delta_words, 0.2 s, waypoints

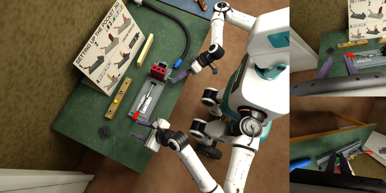R 158 1125 478, -70 66 -28, -33 -65 -69, 16. L -41 1026 196, -63 71 32, 45 0 89, 48. Base. Camera 2015, 0 95 32, 100 0 0

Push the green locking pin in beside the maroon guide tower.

R left 20 up 1 away 10 tipaway 0 close 16 L away 1 B500500500
